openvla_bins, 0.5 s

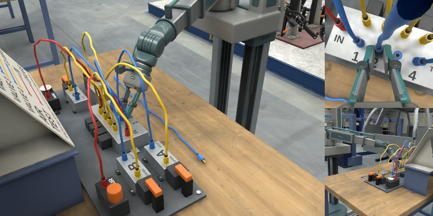R -119 14 992, -37 93 1, -79 -32 52, 13. Camera 633, -3 -83 -55

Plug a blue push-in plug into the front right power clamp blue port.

133 120 131 130 130 127 76
